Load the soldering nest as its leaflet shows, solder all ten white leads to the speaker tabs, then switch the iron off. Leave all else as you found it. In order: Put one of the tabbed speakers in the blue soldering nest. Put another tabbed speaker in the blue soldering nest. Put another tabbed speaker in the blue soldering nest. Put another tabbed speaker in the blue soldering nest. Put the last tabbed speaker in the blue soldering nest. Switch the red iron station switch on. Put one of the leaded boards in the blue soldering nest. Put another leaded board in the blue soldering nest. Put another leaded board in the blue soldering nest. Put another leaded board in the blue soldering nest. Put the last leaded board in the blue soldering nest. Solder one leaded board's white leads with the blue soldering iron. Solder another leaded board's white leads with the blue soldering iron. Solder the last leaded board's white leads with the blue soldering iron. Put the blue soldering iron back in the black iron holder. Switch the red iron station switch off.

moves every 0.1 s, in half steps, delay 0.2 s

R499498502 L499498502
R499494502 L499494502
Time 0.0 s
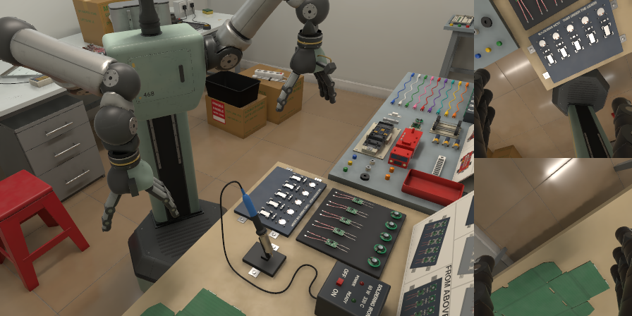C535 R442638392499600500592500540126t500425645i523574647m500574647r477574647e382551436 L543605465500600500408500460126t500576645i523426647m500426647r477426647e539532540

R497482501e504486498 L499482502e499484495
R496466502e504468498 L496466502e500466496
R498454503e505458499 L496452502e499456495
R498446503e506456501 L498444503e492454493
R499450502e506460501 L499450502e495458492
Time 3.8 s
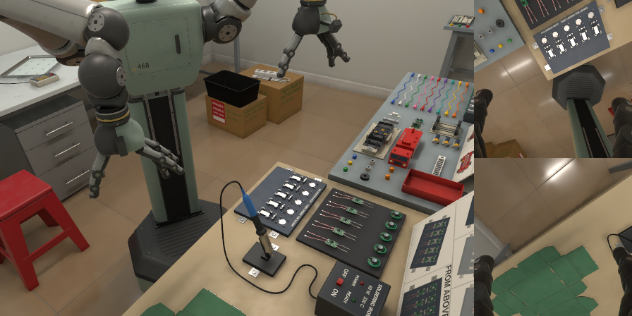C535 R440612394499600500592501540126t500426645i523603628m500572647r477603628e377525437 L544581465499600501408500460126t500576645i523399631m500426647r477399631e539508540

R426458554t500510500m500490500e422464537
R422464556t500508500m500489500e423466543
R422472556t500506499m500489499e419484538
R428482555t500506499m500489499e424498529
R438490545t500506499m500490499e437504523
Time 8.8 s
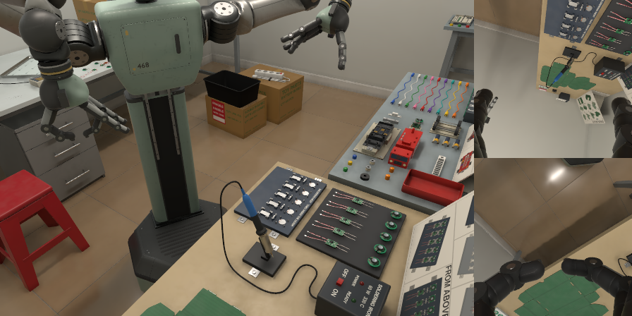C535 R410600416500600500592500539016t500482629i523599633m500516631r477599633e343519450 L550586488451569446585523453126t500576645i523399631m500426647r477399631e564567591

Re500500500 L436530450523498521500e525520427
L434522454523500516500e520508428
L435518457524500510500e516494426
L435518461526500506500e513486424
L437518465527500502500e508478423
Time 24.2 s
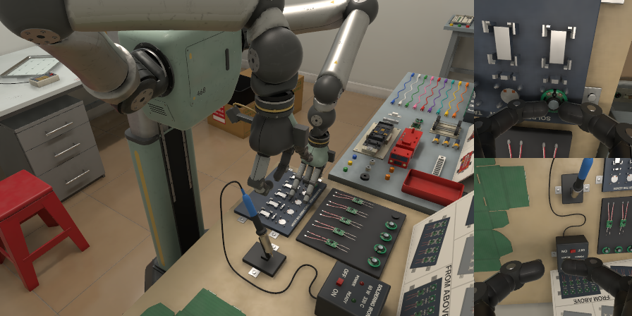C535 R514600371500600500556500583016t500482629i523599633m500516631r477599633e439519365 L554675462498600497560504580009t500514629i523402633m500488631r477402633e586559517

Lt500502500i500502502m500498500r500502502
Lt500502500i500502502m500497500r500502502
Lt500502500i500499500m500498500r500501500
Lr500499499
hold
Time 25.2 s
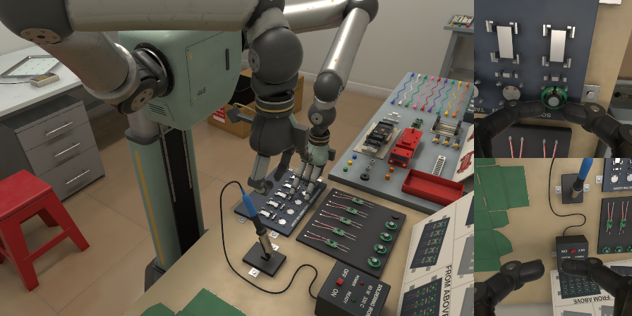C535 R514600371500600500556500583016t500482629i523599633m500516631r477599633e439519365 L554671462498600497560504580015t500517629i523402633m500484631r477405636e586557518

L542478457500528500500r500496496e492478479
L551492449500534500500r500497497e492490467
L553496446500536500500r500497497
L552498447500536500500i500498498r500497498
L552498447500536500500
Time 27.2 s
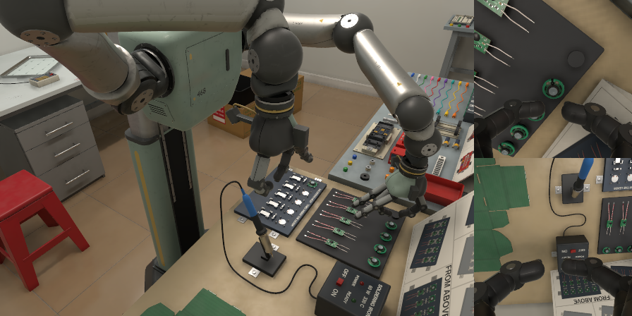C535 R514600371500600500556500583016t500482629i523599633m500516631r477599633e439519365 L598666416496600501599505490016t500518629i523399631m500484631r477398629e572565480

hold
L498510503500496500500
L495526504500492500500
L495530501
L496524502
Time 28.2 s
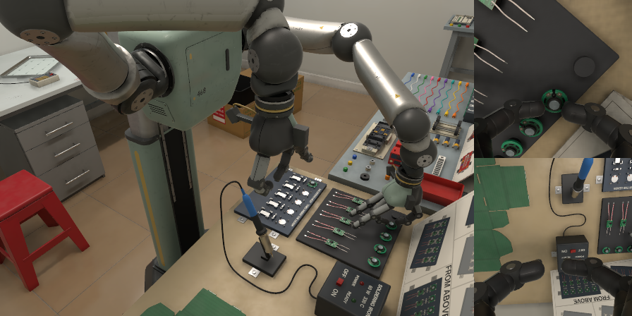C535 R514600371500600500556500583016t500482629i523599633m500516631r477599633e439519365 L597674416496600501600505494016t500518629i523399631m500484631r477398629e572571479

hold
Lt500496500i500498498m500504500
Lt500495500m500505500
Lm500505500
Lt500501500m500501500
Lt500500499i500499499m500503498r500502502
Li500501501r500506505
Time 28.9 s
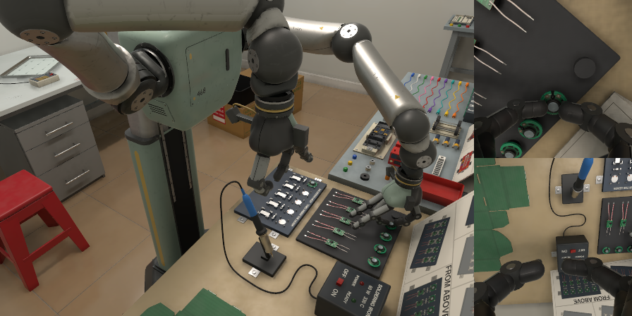C535 R514600371500600500556500583016t500482629i523599633m500516631r477599633e439519365 L597674416496600501600504494010t500515629i523400632m500487631r477398629e572571479

Lt500498499i500502502m500504498
Lr500505504
Li500502501m500502499r500505504
Lt500498499i500502501r500505504
Li500501501
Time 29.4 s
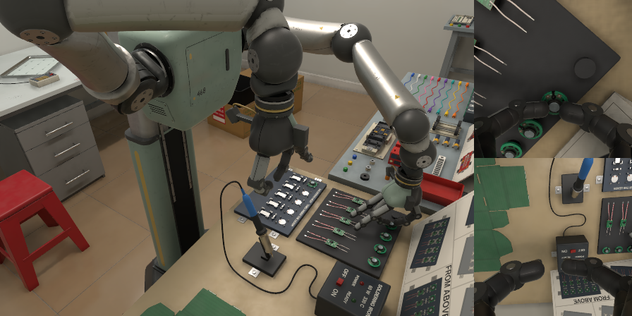C535 R514600371500600500556500583016t500482629i523599633m500516631r477599633e439519365 L597674416496600501600504494009t500515629i523403634m500489630r477404635e572571479

Li500505503r500501501
hold
L498500503i500502502r500499499
Li500501501m500502500r500497498
hold
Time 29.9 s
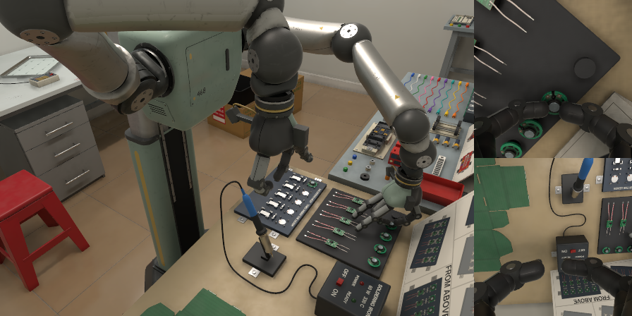C535 R514600371500600500556500583016t500482629i523599633m500516631r477599633e439519365 L597674416496600501600504494009t500515629i523408637m500489630r477407637e572571479

Li500498498r500500499
Lr500500499
Li500499499r500499499
Li500499499r500497498
Lr500497498
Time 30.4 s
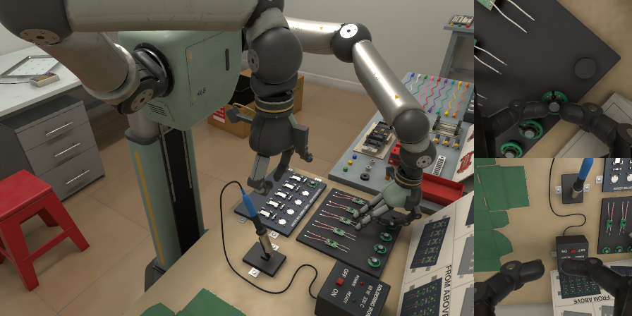C535 R514600371500600500556500583016t500482629i523599633m500516631r477599633e439519365 L597674416496600501600504494009t500515629i523410639m500489630r477405635e572571479

Li500499499r500497498
Li500499499r500497498
Li500499499
Li500499499r500499499
hold
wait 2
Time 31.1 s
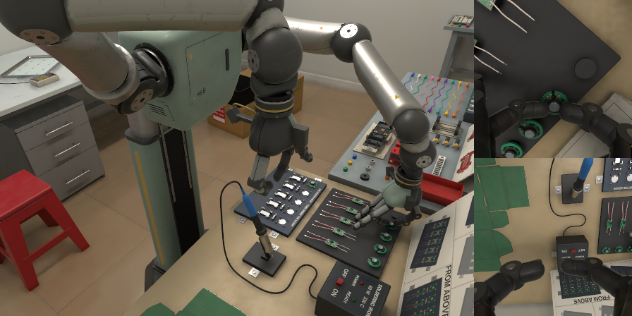C535 R514600371500600500556500583016t500482629i523599633m500516631r477599633e439519365 L597674416496600501600505494009t500515629i523419645m500489630r477401632e572571479

L498486503i500493496r500494495
L497470505
L485462514500492500500
L467464527500484500500i500494496r500496496
L449476539500476500500i500494496
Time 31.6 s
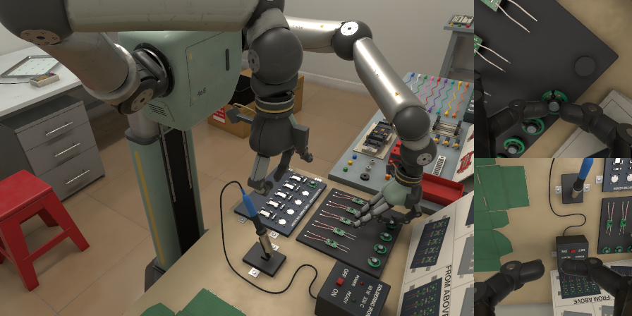C535 R514600371500600500556500583016t500482629i523599633m500516631r477599633e439519365 L597671416496600501600504494009t500515629i523415642m500488631r477399630e573567481

L436490548500470500500i500494495
L430496551499466502500
L427498552499464502500e524500554
L428498550500466500500
L427496552502466501500
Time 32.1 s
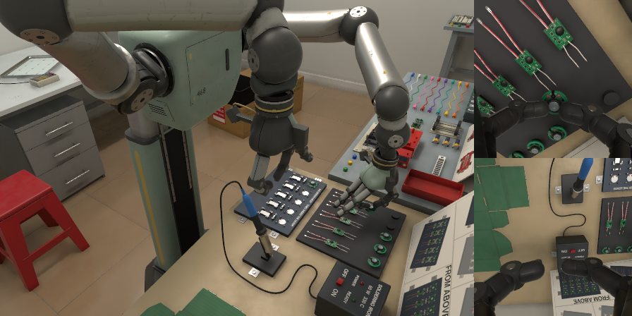C535 R514600371500600500556500583016t500482629i523599633m500516631r477599633e439519365 L582667428496600500598504520009t500515629i523411640m500488631r477398630e582564498

L430498551501466503500
L429500553499464502500
L430498551500466500500e509504528
L428498550502466501500
L432498548502466501500
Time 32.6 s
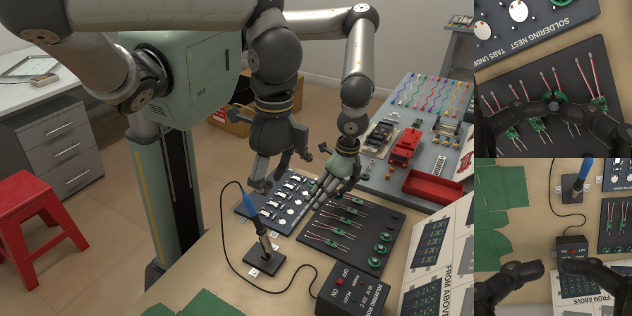C535 R514600371500600500556500583016t500482629i523599633m500516631r477599633e439519365 L562667441497600498586504551009t500515629i523412640m500488631r477398630e585566509

L438500545500470500500
L453512532500478500500
L472520520501486503500
L487514511
hold
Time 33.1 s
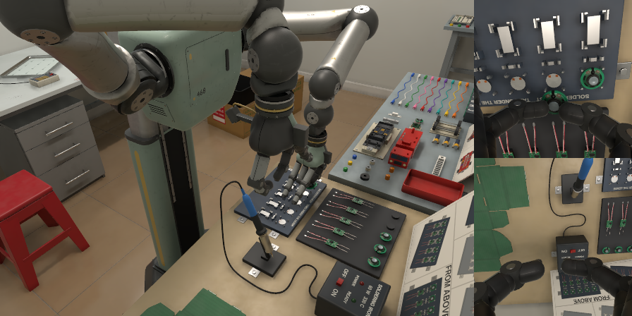C535 R514600371500600500556500583016t500482629i523599633m500516631r477599633e439519365 L547668452498600497570504571009t500515629i523412640m500488631r477398630e586570511

hold
hold
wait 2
L500498500
hold
hold
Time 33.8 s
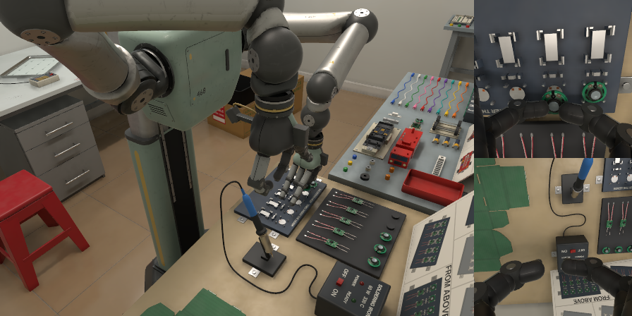C535 R514600371500600500556500583016t500482629i523599633m500516631r477599633e439519365 L546669453497600497569504572009t500515629i523412640m500488631r477398630e586570511

hold
Li500487490m500503498r500500499
Li500489492m500504498r500502502
Li500492494r500503503
Li500499499r500502502
hold
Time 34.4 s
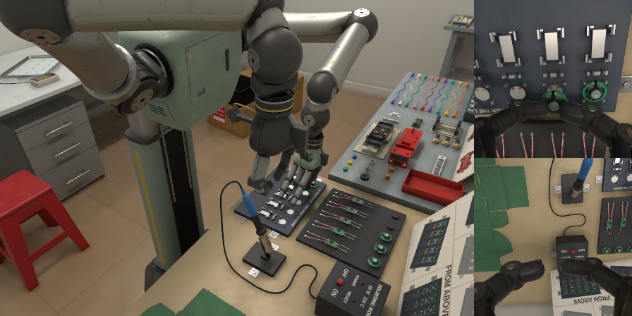C535 R514600371500600500556500583016t500482629i523599633m500516631r477599633e439519365 L546669453497600497569504572009t500515629i523402633m500489631r477401633e586570511

hold
Lt500498499i500499499r500499499
Lr500499499
hold
Li500498498r500499499
Lr500499499
Li500497498r500499499
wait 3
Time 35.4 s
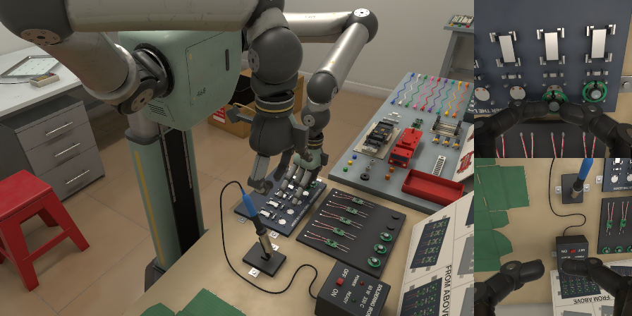C535 R514600371500600500556500583016t500482629i523599633m500516631r477599633e439519365 L546669453497600497569504572009t500515629i523399631m500489631r477407637e586570511

L499510502498506499500i500497497r500494495
L499520502496510500500
L499520502497508501500
L501516503r500494495
L499512502r500494495
L499510502r500494495
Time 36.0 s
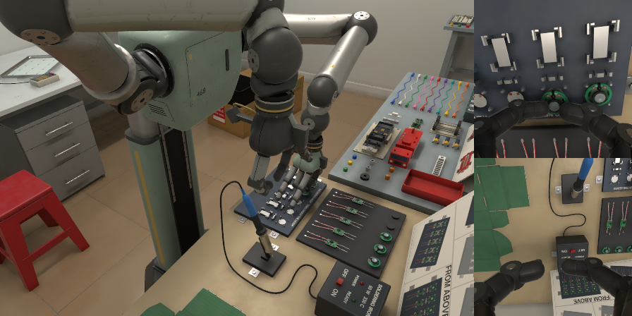C535 R514600371500600500556500583016t500482629i523599633m500516631r477599633e439519365 L546673452496600496573505568009t500515629i523397628m500489631r477404635e586573512

L499506502
hold
Lr500498497
hold
Lm500503499
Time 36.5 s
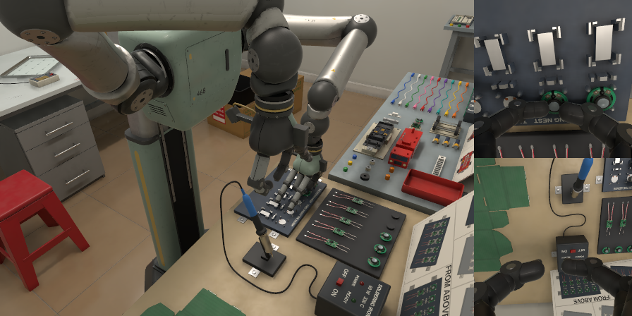C535 R514600371500600500556500583016t500482629i523599633m500516631r477599633e439519365 L546675452496600496573505568009t500515629i523396628m500489630r477398630e586574511

Lt500499500m500501500r500498499
Lt500501500m500499500r500498498
hold
Lt500502500m500499500
Lt500502500m500498500r500500501
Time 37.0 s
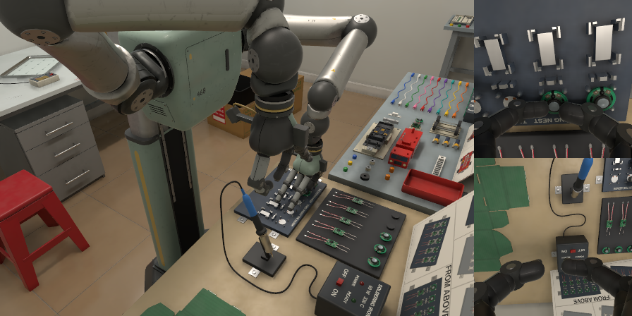C535 R514600371500600500556500583016t500482629i523599633m500516631r477599633e439519365 L546675452496600496573505568010t500515628i523396628m500488630r477398630e586574511

Lt500503500m500497500
Lt500501500m500497500r500500501
Lr500500499
Li500501501r500499499
R501500503 L499496502
R515512509500492500500 L499488502
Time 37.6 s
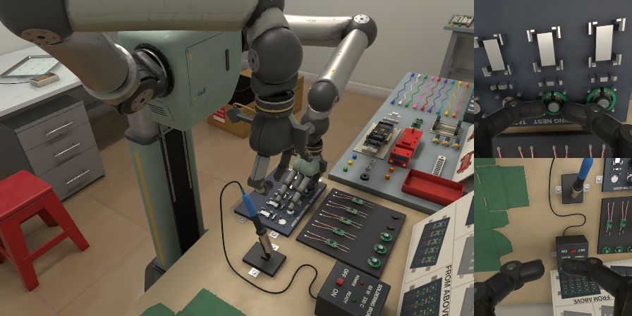C535 R514600371500600500556500583016t500482629i523599633m500516631r477599633e439519365 L546675452496600496573505568015t500518628i523396628m500485630r477399630e586574511

R533528515500484500500 L499476502
R552544522500476500500 L499464502e501470503
R564554526500472500500 L502458504
R570562530503468499500 L512450512
R575564531503468499500 L525448524501496498500
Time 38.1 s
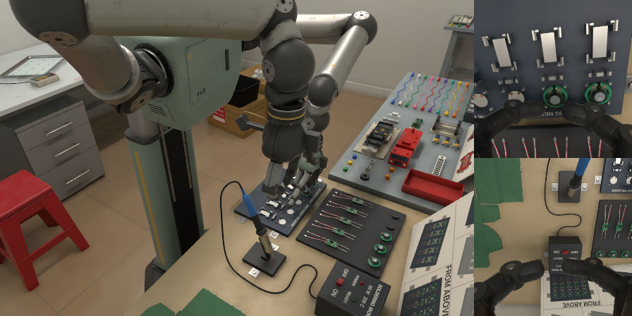C535 R522608374500600500544500590016t500482629i523599633m500516631r477599633e452520365 L546669452496600496573505568015t500517629i523397629m500485630r477398629e586569512

R575562531501466498500 L540454535501494498500e503462550
R575562531501466498500e586542512 L552466542503494499500e500454558
R575564531501466498500e587548515 L557470548503492499500e498460562
R573564530501466498500 L558472547501492498500e498478566
R575566531501466498500 L558472547501492498500e496486565
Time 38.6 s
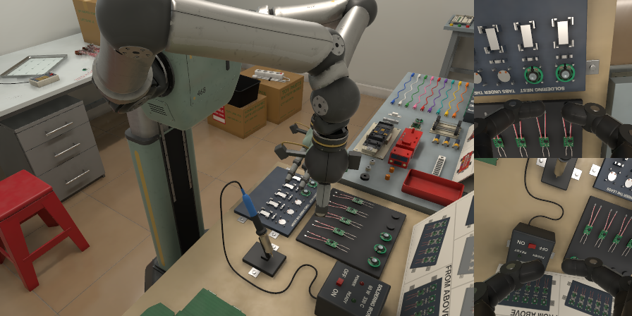C535 R543625382499600502515498599016t500482629i523599633m500516631r477599633e475529368 L556658460498600497570504571015t500517629i523397629m500484630r477398629e587558526

R573562530501468498500 L557474548504492498500e494484557
R573562530502466497500 L557474548504492498500e488470551
R571562529502466497500e575562538 L557474546502492497500e486472547
R571564529501466498500e576570545 L555472544502492497500e487482548
R572566527501466498500e576574557 L557472546503492499500
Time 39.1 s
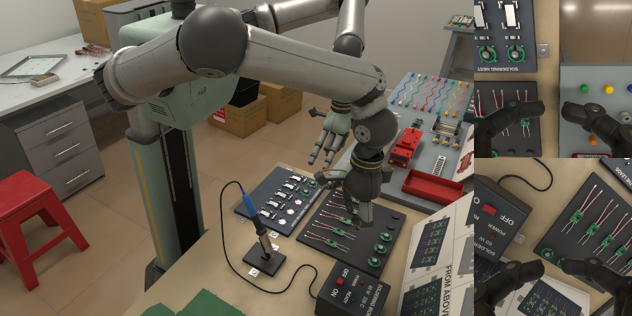C535 R563643390498600504483496598016t500482629i523599633m500516631r477599633e497542379 L573651473499600498564502577015t500517629i523397629m500484630r477398629e584552543

R571562526501468498500e568578562 L552476542503494499500
R564558526501470498500e560580564 L545478538502494497500
R544548519501478498500e544568554 L535482528
R524538510499488497500e527552537 L524486519503496499500
R509520501499496497500e513534517 L511492509
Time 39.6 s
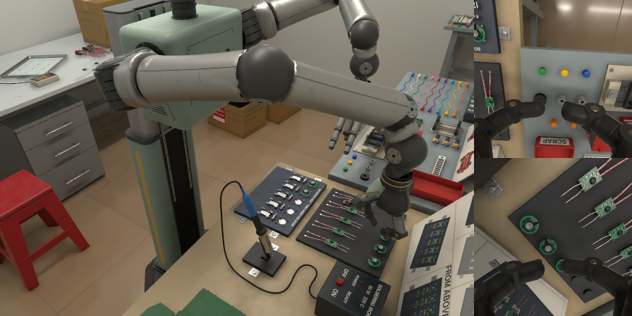C535 R582660397497600505455494589016t500482629i523599633m500516631r477599633e513561394 L587645484501600500559500581015t500517629i523397629m500484630r477398629e581551555

R498506499e506516510
hold
hold
R497498501 L497498501
hold
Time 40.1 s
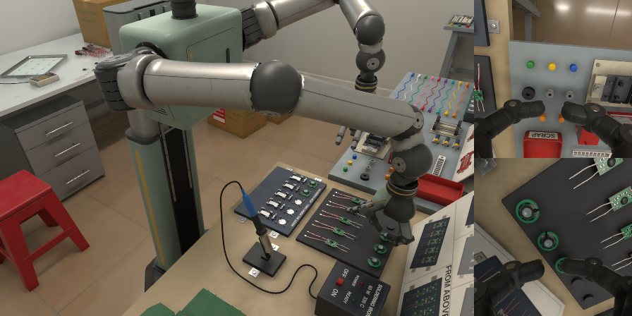C535 R585664398497600504452495587016t500482629i523599633m500516631r477599633e514564396 L590644486501600501558499581015t500517629i523397629m500484630r477398629e581551555

L496496500
L494496499
hold
hold
hold
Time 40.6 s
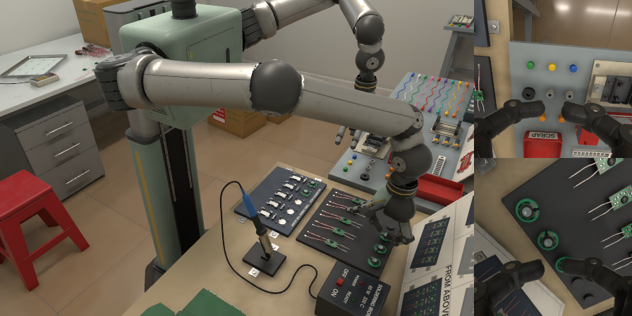C535 R585664398498600504452495587016t500482629i523599633m500516631r477599633e514564396 L589644486501600501558499581015t500517629i523397629m500484630r477398629e581550556

R493518496500502500500
R492534493500504500500
R492538493
R496532495e506538506
R496528500
R496520500
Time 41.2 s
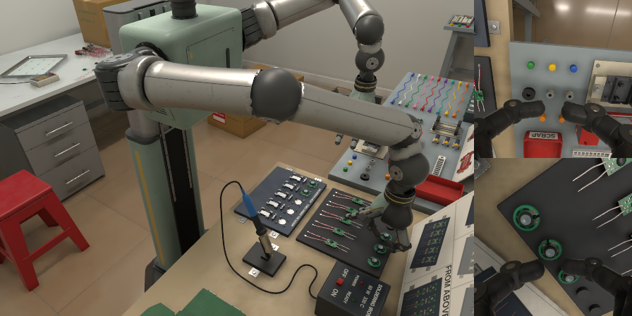C535 R584671397498600504453495588016t500482629i523599633m500516631r477599633e515571396 L589644486501600501558499581015t500517629i523397629m500484630r477398629e581550556

R496510500
R496502500500502500500
hold
R496498500500500500500
Rt500502500m500498500
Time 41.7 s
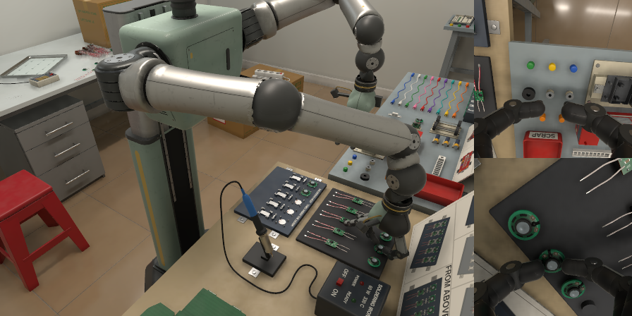C535 R584675397498600505454495589016t500482629i523599633m500516631r477599633e515573396 L589644486501600501558499581015t500517629i523397629m500484630r477398629e581551556

Rt500505500m500495500
Rm500495500
Rt500504500m500495500
Rt500500499m500498499
Rt500500499i500502498m500497498r500502498
Ri500499500r500499500
Rt500502499i500499501m500496498r500499501
Rm500497499
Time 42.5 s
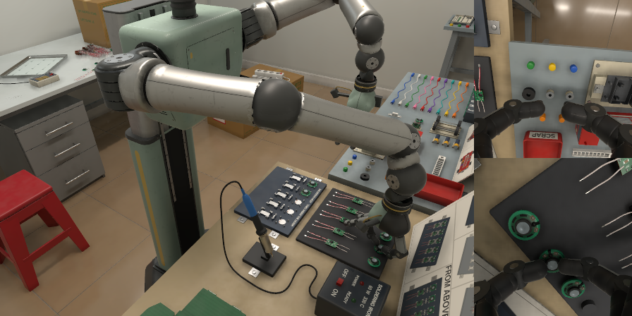C535 R584675397498600504454495588009t500485629i523598633m500512630r477598633e515573396 L589644486501600501558499581015t500517629i523397629m500484630r477398629e581551556

Ri500501499r500501499
hold
Ri500501499r500501499
Ri500501499r500501499
Ri500502499r500502499
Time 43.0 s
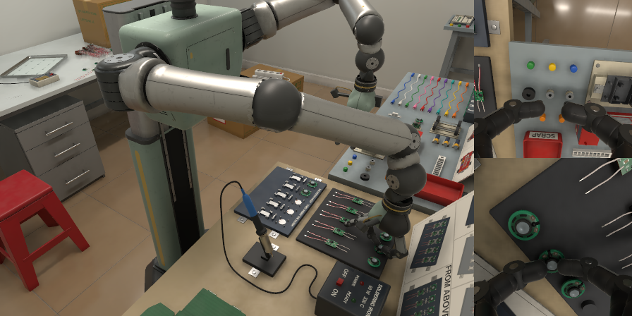C535 R584675397498600504454495588009t500485629i523597634m500512630r477597634e515573396 L589644486501600501558499581015t500517629i523397629m500484630r477398629e581551556

hold
Ri500502499r500502499
hold
Ri500501499r500501499
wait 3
R496482500i500506495r500506495
R493466503500502500500
R481460508500510500500i500506495r500506495
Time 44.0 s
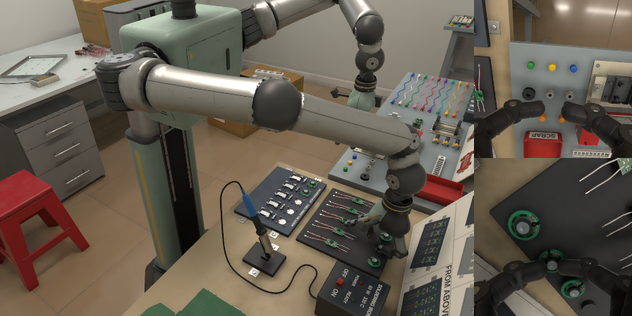C535 R584674397497600504454495588009t500485629i523598634m500512631r477598634e515572396 L589644486501600501558499581015t500517629i523397629m500484630r477398629e581551556

R464466513500518500500i500504496r500504496
R449480519500528500500i500502498r500502498
R439492524500534500500
R438496526500536500500
R440496527500536500500
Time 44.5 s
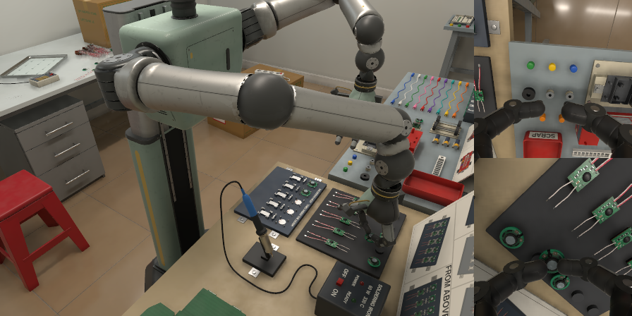C535 R574667401499600504472496596008t500485629i523604628m500512631r477604628e508566383 L589644486501600501558499581015t500517629i523397629m500484630r477398629e581551556

R438498526502536501500
R435498527502536501500
R435498527500536500500e469506465
R437498528500538500500e470502468
R440498527503538499500
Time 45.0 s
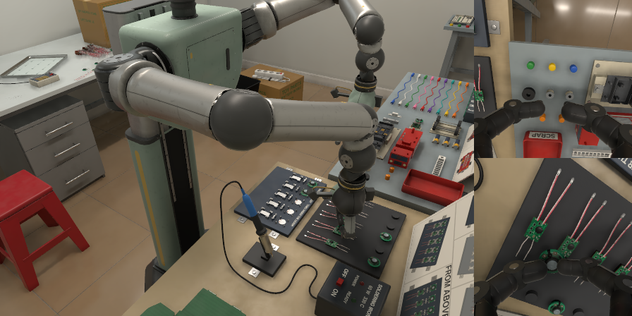C535 R558667408500600504506496600008t500485629i523604628m500512631r477604628e498567371 L589644486501600501558499581015t500517629i523397629m500484630r477398629e581551556

R440498527502536501500
R438498526500536500500e481492484
R437498528500536500500e484484488
R437498528502536501500e481496484
R438500526502536501500e483508485
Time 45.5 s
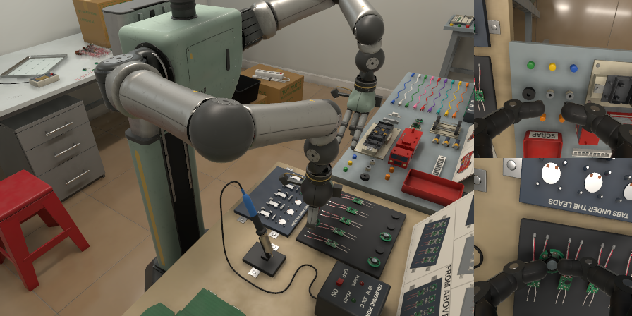C535 R542666416503600504540495592008t500485629i523604628m500512631r477604628e491566365 L589644486501600501558499581015t500517629i523397629m500484630r477398629e581551556

R441500525500534500500
R444502523500532500500
R458510519502526501500
R471518513502516501500
R485514505500508500500
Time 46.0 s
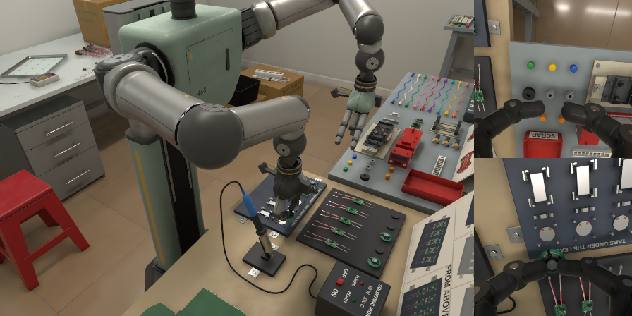C535 R528667422504600504565495576008t500485629i523604628m500512631r477604628e488569362 L589644486501600501558499581015t500517629i523397629m500484630r477398629e581551556

R495504501
hold
hold
R496510500499502502500
R495520501499506502500
R495522501
